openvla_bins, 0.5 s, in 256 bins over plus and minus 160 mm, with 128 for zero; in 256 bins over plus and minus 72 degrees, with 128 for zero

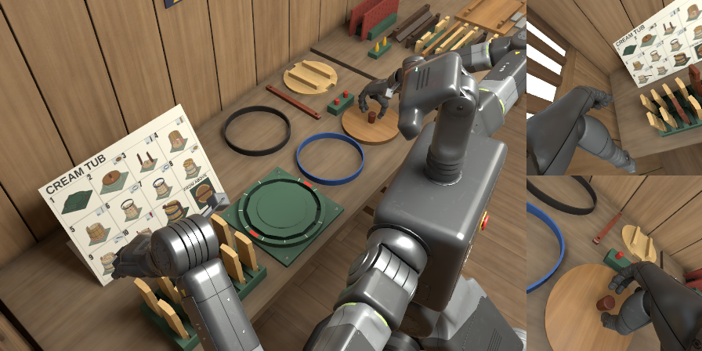R 350 -205 1627, 4 67 74, -74 -48 47, 40, tips 15 19 124, 24 74 125, 6 74 125, -10 40 66, -21 39 60. L -179 175 876, 4 67 75, 85 37 -38, 96, tips 15 12 123, 21 -106 124, 4 -106 125, -13 -107 122, -28 -104 102. Base. Camera 1146, -4 -67 -74

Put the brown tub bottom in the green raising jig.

129 139 140 128 128 128 76 128 133 128 128 123 128 128 124 128 128 128 128 128 128 128 128 128 128 128 128 128 255 128 128 128 128 128 128 128 128 128 128 128 128 128 128 128 128 128 128
